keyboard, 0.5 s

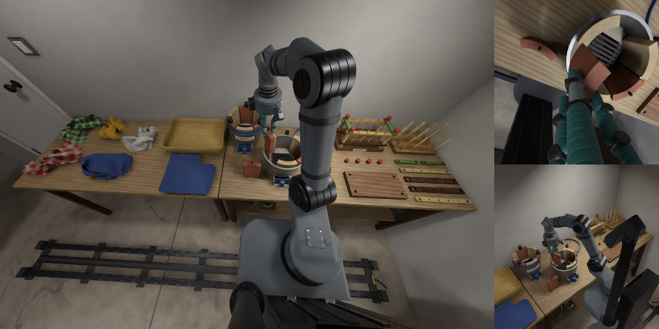R 89 546 528, 8 100 3, 37 -5 93, 32. Base. Camera 900, 0 84 54, 100 0 0

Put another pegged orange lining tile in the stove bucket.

> d23 f69 s17 q17 l1 x32
